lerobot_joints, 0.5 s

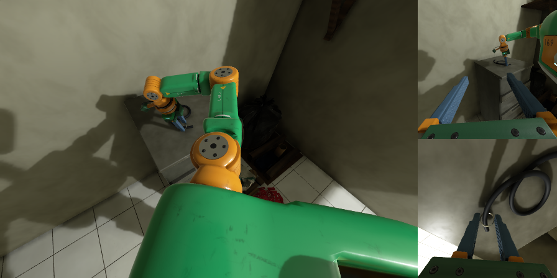R joints 80 92 -88 100 -106 92 5, 270 -479 31, -17 -26 -95, 9 -96 25, 30. L joints -13 46 27 119 133 -76 118, 316 103 207, 21 -97 -9, -98 -21 3, 80. Torso joints 820. Camera 92 -102 494, 9 -57 -82, -98 -18 2
{"right_j1.pos": 79.6, "right_j2.pos": 92.2, "right_j3.pos": -88.4, "right_j4.pos": 100.3, "right_j5.pos": -106.2, "right_j6.pos": 92.4, "right_j7.pos": 5.3, "right_grip.pos": 37, "left_j1.pos": -13.5, "left_j2.pos": 46.1, "left_j3.pos": 27.4, "left_j4.pos": 119.3, "left_j5.pos": 133.0, "left_j6.pos": -76.3, "left_j7.pos": 118.1, "left_grip.pos": 100, "t1.pos": 820.1}

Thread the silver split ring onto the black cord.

{"right_j1.pos": 80.2, "right_j2.pos": 76.9, "right_j3.pos": -87.6, "right_j4.pos": 79.8, "right_j5.pos": -105.9, "right_j6.pos": 97.7, "right_j7.pos": 16.7, "right_grip.pos": 30, "left_j1.pos": -14.4, "left_j2.pos": 45.8, "left_j3.pos": 27.5, "left_j4.pos": 120.3, "left_j5.pos": 132.9, "left_j6.pos": -76.1, "left_j7.pos": 118.3, "left_grip.pos": 100, "t1.pos": 820.2}
